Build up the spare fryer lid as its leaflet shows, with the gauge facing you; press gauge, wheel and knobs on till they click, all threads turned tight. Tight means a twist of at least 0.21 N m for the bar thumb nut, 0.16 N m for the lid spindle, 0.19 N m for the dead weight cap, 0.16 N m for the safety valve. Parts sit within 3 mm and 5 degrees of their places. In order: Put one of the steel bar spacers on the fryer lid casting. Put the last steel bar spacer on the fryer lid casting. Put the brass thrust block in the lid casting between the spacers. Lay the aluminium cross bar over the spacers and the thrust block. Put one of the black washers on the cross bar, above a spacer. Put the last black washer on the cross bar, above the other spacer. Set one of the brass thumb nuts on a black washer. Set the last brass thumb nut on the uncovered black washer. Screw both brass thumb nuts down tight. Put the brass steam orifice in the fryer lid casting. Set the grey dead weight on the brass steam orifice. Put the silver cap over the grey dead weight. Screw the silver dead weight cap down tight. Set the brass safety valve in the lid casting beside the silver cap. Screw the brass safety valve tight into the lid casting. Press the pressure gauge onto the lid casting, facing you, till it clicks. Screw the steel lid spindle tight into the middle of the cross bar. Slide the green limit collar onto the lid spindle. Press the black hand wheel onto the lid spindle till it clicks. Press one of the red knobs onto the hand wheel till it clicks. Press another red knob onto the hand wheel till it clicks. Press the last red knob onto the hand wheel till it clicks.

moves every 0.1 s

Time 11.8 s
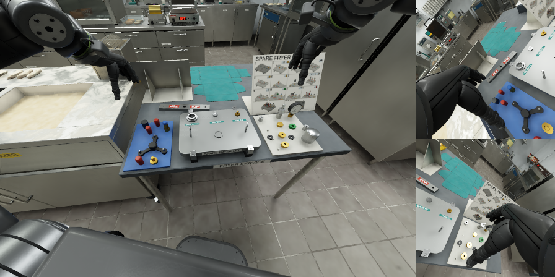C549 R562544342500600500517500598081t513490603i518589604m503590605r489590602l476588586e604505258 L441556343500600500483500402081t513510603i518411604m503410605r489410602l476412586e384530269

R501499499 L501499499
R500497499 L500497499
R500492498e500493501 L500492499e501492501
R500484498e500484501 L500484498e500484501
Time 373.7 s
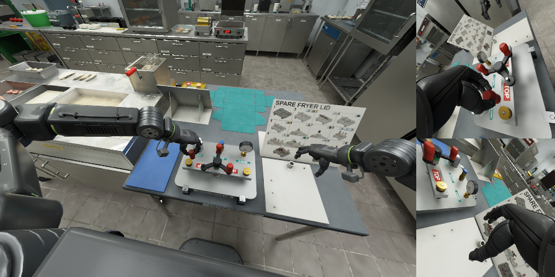C549 R591611310500600500457500590070t513498605i520580606m505581605r492533556l482533550e632554223 L488610322500600500408500461018t512477604i520447605m505446605r492465547l482465542e395549293

L539488473500506499500
L529503479500505499500
L516509488
L506505494
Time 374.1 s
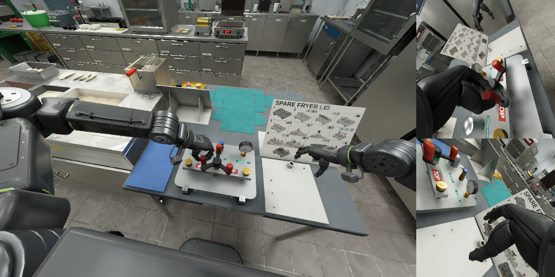C549 R591611310500600500457500590070t513498605i520580606m505581605r492533556l482533550e632554223 L498610315500600500406500466018t512477604i520447605m505446605r492465547l482465542e403548300

hold
hold
hold
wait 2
L499500500
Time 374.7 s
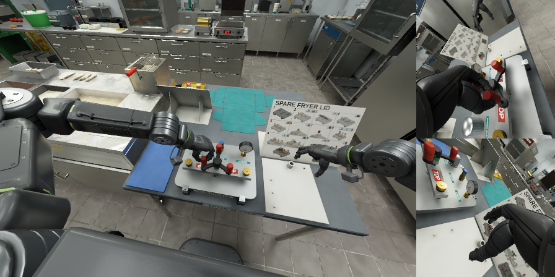C549 R591611310500600500457500590070t513498605i520580606m505581605r492533556l482533550e632554223 L498610315500600500406500466018t512477604i520447605m505446605r492465547l482465542e403548300

L498500500
hold
hold
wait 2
L500501498499500502500
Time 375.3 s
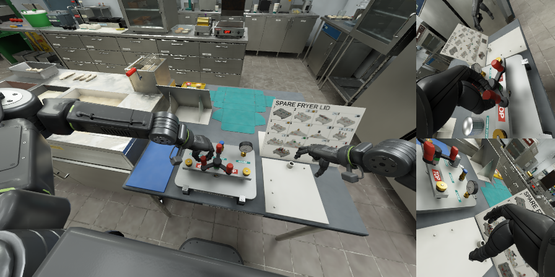C549 R591611310500600500457500590070t513498605i520580606m505581605r492533556l482533550e632554223 L498610315500600500406500466018t512477604i520447605m505446605r492465547l482465542e403548300

L500502497498500504500
L500503497498500504500
L499504498
L499505499
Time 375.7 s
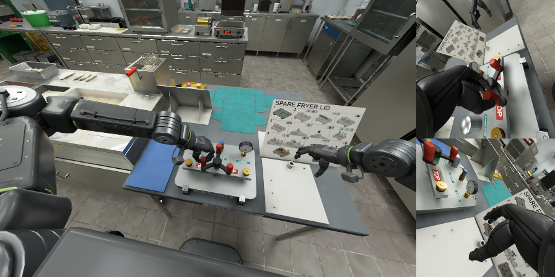C549 R591611310500600500457500590070t513498605i520580606m505581605r492533556l482533550e632554223 L498611315496600498406496466018t512477604i519447605m505446605r492465547l482465542e405548301

L499505499
L499505499
L500505499
L500505499
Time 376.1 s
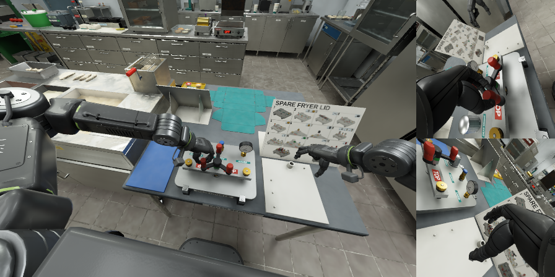C549 R591611310500600500457500590070t513498605i520580606m505581605r492533556l482533550e632554223 L498613315496600498406496466018t512477604i519447605m505446605r492465547l482465542e405549302

L500505499
L499505499
L499505499
hold
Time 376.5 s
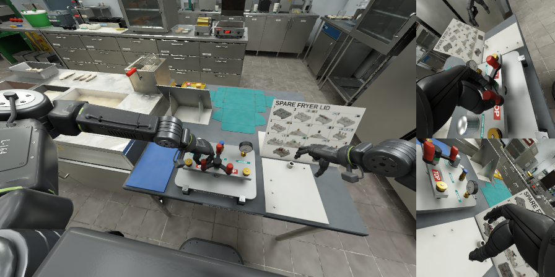C549 R591611310500600500457500590070t513498605i520580606m505581605r492533556l482533550e632554223 L498615315496600498406496466018t512477604i519447605m505446605r492465547l482465542e405550302

L499502499
hold
Lt503472488r499499499
hold
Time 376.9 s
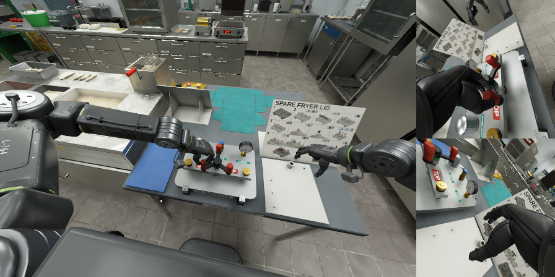C549 R591611310500600500457500590070t513498605i520580606m505581605r492533556l482533550e632554223 L498615315496600498406496466018t512477604i519447605m505446605r492464547l482465542e405550302

hold
L499501499
L499502499
L499504499
L499505499
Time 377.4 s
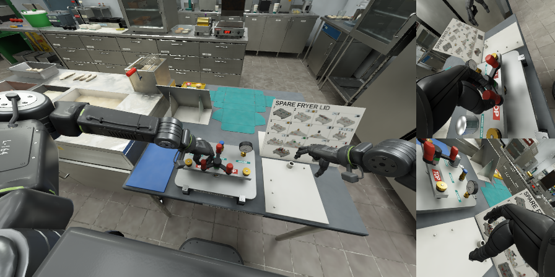C549 R591611311500600500457500590070t513498605i520580606m505581605r492533556l482533550e632554223 L498616315496600498406496466018t512477604i519447605m505446605r491464547l482465542e405551302

L499506499
L499507499
L498508499
L498509499
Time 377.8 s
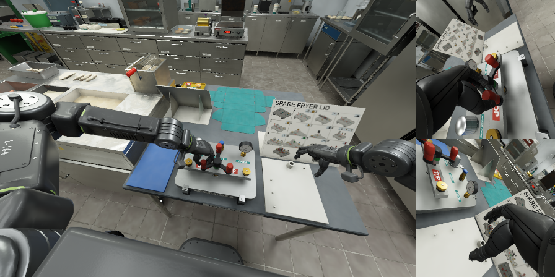C549 R591611311500600500457500590070t513498605i520580606m505581605r492533556l482533550e632554223 L498616315497600499406496466018t512477604i519448605m504446605r491464547l482465542e405551303

L498510499
L498511499
L499500500500500500500
L498499499
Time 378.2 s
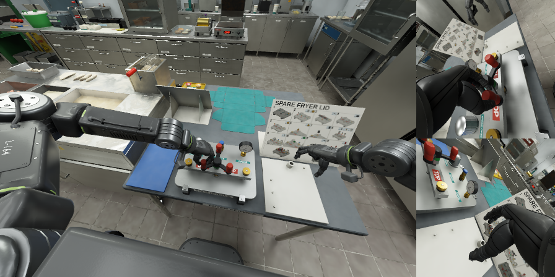C549 R591612311500600500457500590070t513498605i520580606m505581605r492533556l482533550e632554224 L498616315497600499406496466018t512478604i519448604m504447604r491464547l482465542e405551303

hold
hold
L499501499
hold
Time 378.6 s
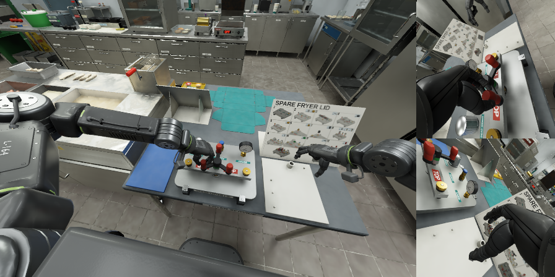C549 R591611311500600500457500590070t513498605i520580606m505581605r492533556l482533550e632554223 L498616315497600499406497466018t512478604i519448605m504446605r491464547l482465542e405551302

hold
L498499498
L498497498
L498496498
hold
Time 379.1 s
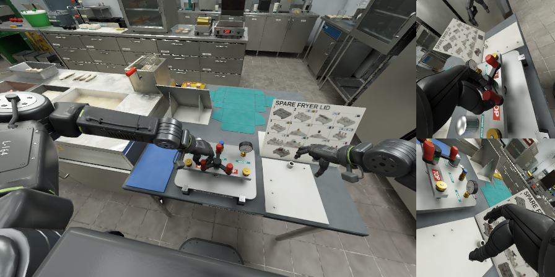C549 R591611310500600500457500590070t513498605i520580606m505581605r492533556l482533550e632554223 L498616315497600499406496466018t512477604i519447605m504446605r491464547l482465542e405551301

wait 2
L499497499500500500500t502484495i499508497m500509496
Lt500499500i500501500m500501500
Lt500501500i500499500m500499500
L498495499500500500500t500502500i500499500m500499500
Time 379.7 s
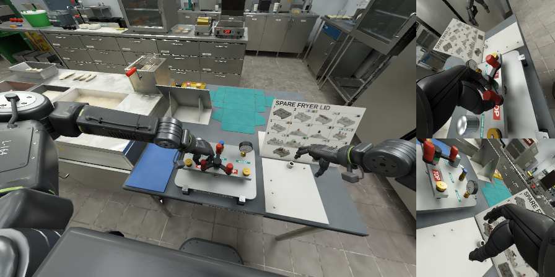C549 R591611310500600500457500590070t513498605i520580606m505581605r492533556l482533550e632554222 L498615315496600498406496466021t512478604i520445605m504444606r491464547l482465542e405551302

L492485501t500502500i500499500m500499500
L482476505500498500500t500503500i500498500m500498500
L466478512500494500500t500507500i500492500m500493499r500500501l500501501
L451487516500490499500t500511500i500486500m500488499r500502505l500502504
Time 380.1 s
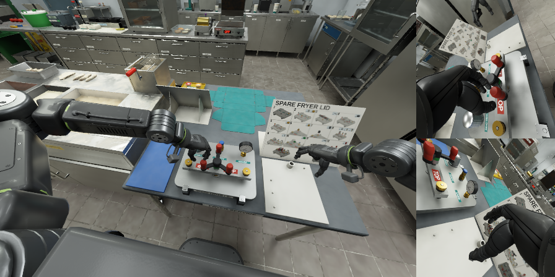C549 R591611310500600500457500590070t513498605i520580606m505581605r492533556l482533550e632554223 L492609317497600499407496464027t512481604i520442605m504441606r491464547l481465542e400548297

L440496520500487499500t500515500i500483500m501484500r500501504
L436499522501487499500t501517500i500483500m501483500r500501506l501501505
L435500522501487500500i500488500r500501504
L436500522501488500500r500501504l501500503
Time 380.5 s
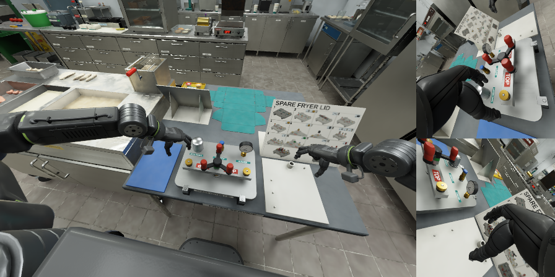C549 R591611310500600500457500590070t513498605i520580606m505581605r492533556l482533550e632554223 L472608324499600499413498450065t513499604i520422606m505422605r491466553l482467548e386551281

L436500522501488500500t500503500
L435500522501488500500m500499500
L435500523501487500500l500500501
L437501522500488500500
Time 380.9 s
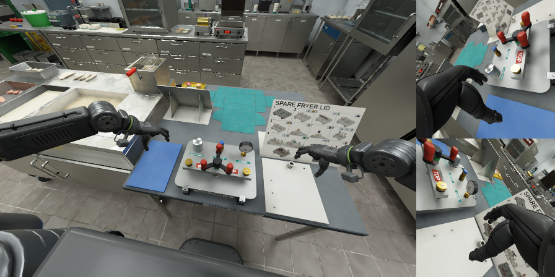C549 R591611311500600500457500590070t513498605i520580606m505581605r492533556l482533550e632554223 L452608331500600499420499440070t513502604i520420606m505420605r491466555l482467549e379554266

L447506518500489500500
L459511514500492500500
L476510508
hold
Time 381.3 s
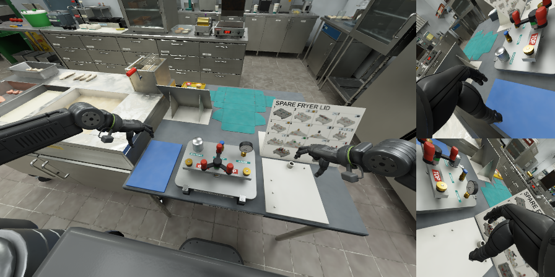C549 R591611311500600500457500590070t513498605i520580606m505581605r492533556l482533550e632554223 L434611338500600499429500430070t513502604i520420606m505420605r491466555l482467550e377555261

hold
hold
hold
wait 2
L501499498
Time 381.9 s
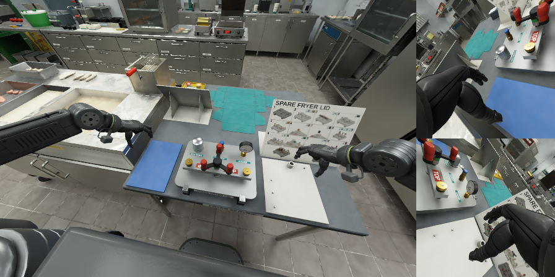C549 R591611311500600500457500590070t513498605i520580606m505581605r492533556l482533550e632554223 L433611338500600499429500430070t513502604i520420606m505420605r491466555l482467550e377555261

hold
hold
hold
hold
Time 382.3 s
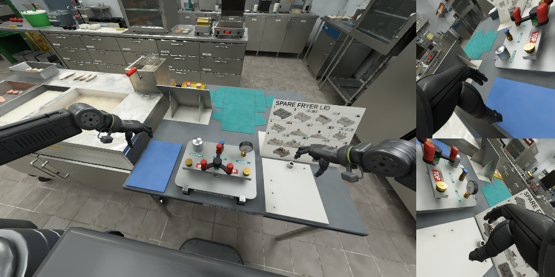C549 R591611311500600500457500590070t513498605i520580606m505581605r492533556l482533550e632554223 L433611338500600499429500430070t513502604i520420606m505420605r491466555l482467550e377555261

hold
hold
hold
hold
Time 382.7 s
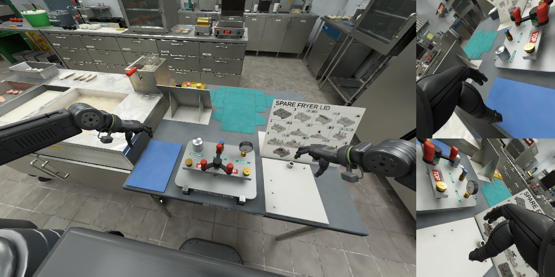C549 R591611311500600500457500590070t513498605i520580606m505581605r492533556l482533550e632554223 L433611338500600499429500430070t513502604i520420606m505420605r491466555l482467550e377555261

done
